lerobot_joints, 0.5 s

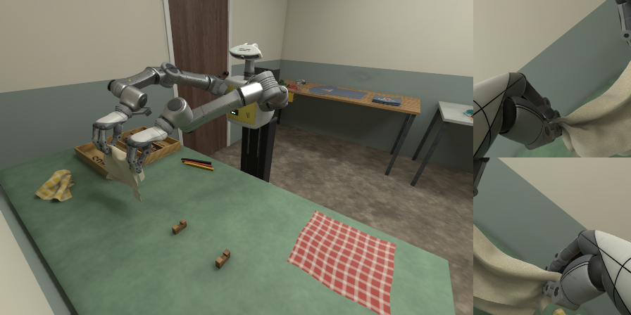R joints 107 28 -112 37 -75 31 -149, 921 -36 1027, 34 5 -94, 93 13 34, 0, tips 18 48 132, 26 59 136, 7 58 135, -11 53 132. L joints 106 43 -114 70 63 -28 75, 919 153 1027, 34 -4 -94, -93 11 -34, 0, tips 18 -49 133, 26 -58 137, 6 -45 132, -11 -52 132. Torso joints 604. Base. Camera 1195 766 1410, -70 -52 -50, -61 79 3
{"right_j1.pos": 106.5, "right_j2.pos": 27.6, "right_j3.pos": -112.3, "right_j4.pos": 37.4, "right_j5.pos": -75.1, "right_j6.pos": 30.9, "right_j7.pos": -149.0, "right_grip.pos": 0, "right_thumb_x.pos": 18.2, "right_thumb_y.pos": 47.6, "right_thumb_z.pos": 132.1, "right_index_x.pos": 26.4, "right_index_y.pos": 59.0, "right_index_z.pos": 135.6, "right_middle_x.pos": 6.8, "right_middle_y.pos": 57.9, "right_middle_z.pos": 134.8, "right_ring_x.pos": -11.4, "right_ring_y.pos": 53.0, "right_ring_z.pos": 131.5, "left_j1.pos": 105.6, "left_j2.pos": 42.6, "left_j3.pos": -114.2, "left_j4.pos": 70.4, "left_j5.pos": 62.6, "left_j6.pos": -28.4, "left_j7.pos": 74.7, "left_grip.pos": 0, "left_thumb_x.pos": 18.3, "left_thumb_y.pos": -48.5, "left_thumb_z.pos": 133.1, "left_index_x.pos": 26.4, "left_index_y.pos": -58.1, "left_index_z.pos": 136.8, "left_middle_x.pos": 5.6, "left_middle_y.pos": -44.7, "left_middle_z.pos": 132.3, "left_ring_x.pos": -11.1, "left_ring_y.pos": -51.7, "left_ring_z.pos": 131.6, "t1.pos": 604.2, "forward.pos": 0.0, "left.pos": 0.0, "turn_left.pos": 0.0}

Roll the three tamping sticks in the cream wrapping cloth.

{"right_j1.pos": 106.5, "right_j2.pos": 27.6, "right_j3.pos": -112.3, "right_j4.pos": 37.4, "right_j5.pos": -75.1, "right_j6.pos": 30.9, "right_j7.pos": -148.9, "right_grip.pos": 0, "right_thumb_x.pos": 20.3, "right_thumb_y.pos": 71.1, "right_thumb_z.pos": 121.0, "right_index_x.pos": 21.6, "right_index_y.pos": 41.0, "right_index_z.pos": 127.5, "right_middle_x.pos": 6.0, "right_middle_y.pos": 49.3, "right_middle_z.pos": 130.5, "right_ring_x.pos": -11.5, "right_ring_y.pos": 52.0, "right_ring_z.pos": 131.5, "left_j1.pos": 105.6, "left_j2.pos": 42.6, "left_j3.pos": -114.2, "left_j4.pos": 70.4, "left_j5.pos": 62.6, "left_j6.pos": -28.5, "left_j7.pos": 74.7, "left_grip.pos": 0, "left_thumb_x.pos": 18.6, "left_thumb_y.pos": -58.9, "left_thumb_z.pos": 129.1, "left_index_x.pos": 22.1, "left_index_y.pos": -42.7, "left_index_z.pos": 131.5, "left_middle_x.pos": 5.7, "left_middle_y.pos": -46.9, "left_middle_z.pos": 133.6, "left_ring_x.pos": -11.1, "left_ring_y.pos": -51.7, "left_ring_z.pos": 131.6, "t1.pos": 604.2, "forward.pos": -0.1, "left.pos": 0.1, "turn_left.pos": 0.0}
